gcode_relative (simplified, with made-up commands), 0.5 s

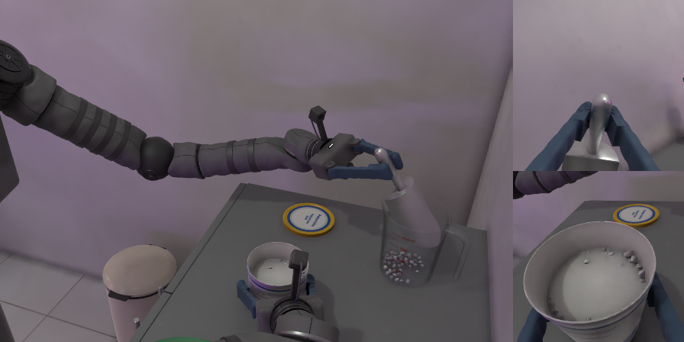R 607 71 913, -24 86 -46, 96 27 0, 108. L 788 205 1103, 67 -67 31, -60 -74 -31, 14. Camera 668 -581 1570, -13 84 -53, 99 15 0

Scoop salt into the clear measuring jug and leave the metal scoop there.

T1 G91 G1 X0.0 Y0.0 Z0.0 A0.0 B0.0 C0.0 S102.9
T2 G91 G1 X29.9 Y-28.0 Z-19.4 A13.9 B13.6 C0.6 S0.0
